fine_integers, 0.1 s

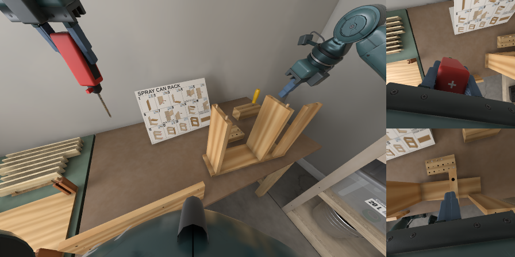R 534 -320 357, 34 15 -93, 40 -92 0, 0. L 447 263 492, 26 0 -97, 1 -100 0, 42. Base. Head 0 42. Camera 113 0 569, 74 0 -67, 0 -100 0
53398,-32011,35703,-29466,-6187,-5716,0,44743,26290,49171,-31123,-128,-4140,4180,0,0,0,-9,7346

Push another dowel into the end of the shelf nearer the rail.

54895,-30602,36803,-29589,-5809,-5740,1900,44709,26252,49289,-31120,-127,-4149,3187,-11,-6,-1,-6,7346
